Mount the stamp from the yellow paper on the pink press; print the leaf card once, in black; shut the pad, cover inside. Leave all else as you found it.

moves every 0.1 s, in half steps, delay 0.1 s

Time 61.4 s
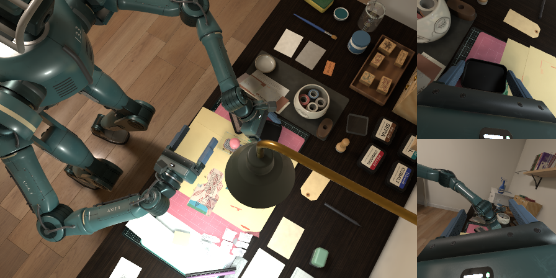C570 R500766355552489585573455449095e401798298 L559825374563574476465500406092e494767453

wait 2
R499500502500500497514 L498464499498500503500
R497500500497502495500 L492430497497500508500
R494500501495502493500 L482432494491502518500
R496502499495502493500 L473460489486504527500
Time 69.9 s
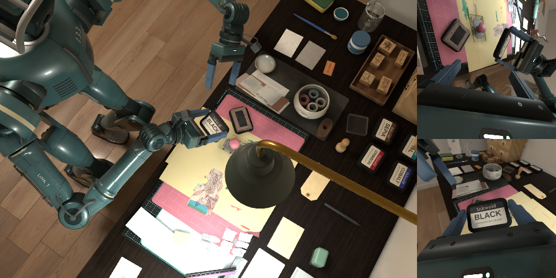C570 R512797375581544538551477417092e413799306 L515793403484570431433440455108e483775499

R508528519503518525500 L504510547501506463500
R508530519503520525500 L503510548501506463500
R506530518503520525500 L501510547503508464500
R506528518504518524500 L503508545503506464500
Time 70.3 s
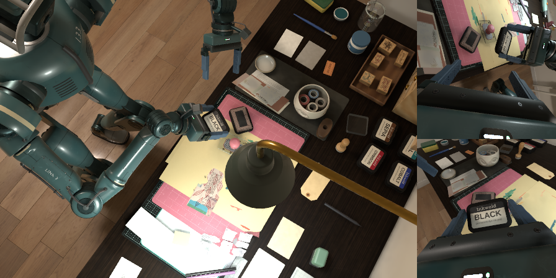C570 R514804380577558528542488410092e420800314 L515795414501573432417462458108e476773510

R506528518504518524500 L503506545501506463500
R508530519504518524500 L503508548501506463500
R511532519503516522500 L503508545502506466500
R516538515502510517500 L503506538502506471500
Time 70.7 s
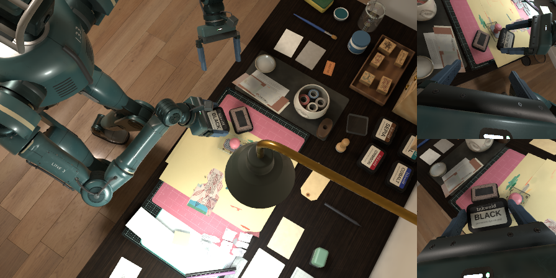C570 R515810383568570520531497405092e426799322 L516797424518572432408487462108e466768521

R519536512501506508500 L502504527502504478500
R513522505502504504500 L502502514501502488500
R503506502
R498500499500500500500 L500500500500500500500
